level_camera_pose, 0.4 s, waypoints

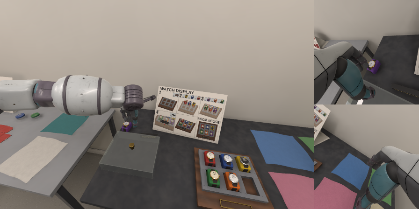R 700 306 230, 0 100 0, 17 0 98, 119, tips 21 -13 152, 30 130 154, 6 130 155. L -147 491 538, 1 100 0, 60 0 -80, 61, tips 21 -17 153, 30 -98 155, 6 -99 155. Base. Head 10 35. Camera 1485, 0 57 82, 100 0 0
R675577308500600500517500598119t500500500i500500500m500500500 L463623385501600500560500420061t500500500i500500500m500500500 B500500500 E500500

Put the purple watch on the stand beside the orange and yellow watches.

L452628401500600500590500456061
